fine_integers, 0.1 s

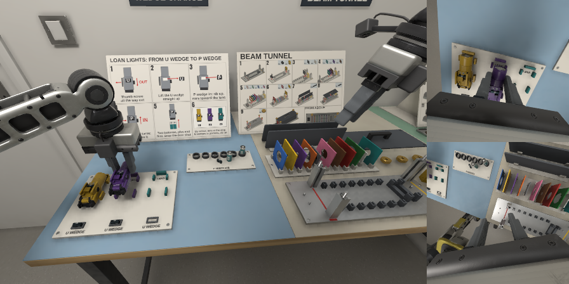R 411 -307 225, 11 27 -96, 48 -86 -18, 44. L 480 179 68, 4 1 -100, -2 -100 -1, 28. Base. Camera 127 -9 396, 80 -9 -60, -11 -99 0
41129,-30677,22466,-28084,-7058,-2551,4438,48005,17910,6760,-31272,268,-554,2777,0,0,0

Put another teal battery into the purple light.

40822,-36272,21328,-28978,-5144,-2310,4438,48021,17916,4168,-31186,323,-557,23,-4,1,-1
